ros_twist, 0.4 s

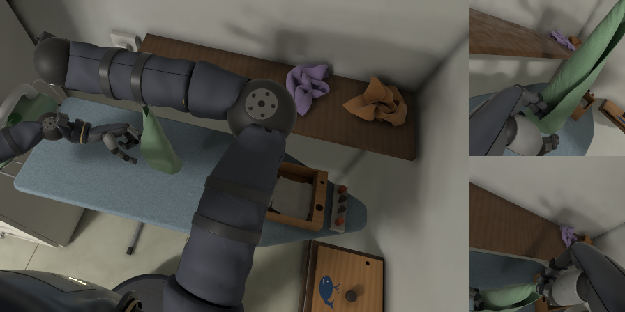R 503 -11 1277, 1 -13 -99, 87 -50 7, 0, tips 16 39 125, 22 50 126, 7 49 127, -10 43 56, -22 42 51. L 468 41 1060, -42 -80 -44, -89 46 0, 24, tips 15 -28 125, 24 -66 126, 7 -66 126, -10 -40 66, -21 -39 60. Base. Camera 120 -253 1833, 47 5 -88, 22 -97 7

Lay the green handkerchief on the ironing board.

right_twist: {linear: {x: 0.000, y: 0.000, z: 0.000}, angular: {x: 0.00, y: 0.00, z: 0.00}}
right_gripper: {position: 0.000}
right_thumb: {thumb_x: 0.000, thumb_y: 0.000, thumb_z: 0.000}
right_index: {index_x: 0.000, index_y: 0.000, index_z: 0.000}
right_middle: {middle_x: 0.000, middle_y: 0.000, middle_z: 0.000}
right_ring: {ring_x: 0.000, ring_y: 0.000, ring_z: 0.000}
right_little: {little_x: 0.000, little_y: 0.000, little_z: 0.000}
left_twist: {linear: {x: 0.012, y: -0.005, z: 0.001}, angular: {x: 0.00, y: 0.00, z: 0.00}}
left_gripper: {position: 0.005}
left_thumb: {thumb_x: 0.000, thumb_y: -0.015, thumb_z: 0.000}
left_index: {index_x: 0.000, index_y: 0.019, index_z: 0.000}
left_middle: {middle_x: 0.000, middle_y: 0.019, middle_z: 0.000}
left_ring: {ring_x: 0.000, ring_y: 0.000, ring_z: 0.000}
left_little: {little_x: 0.000, little_y: 0.000, little_z: 0.000}
cmd_vel: {linear: {x: 0.000, y: 0.000}, angular: {z: 0.000}}
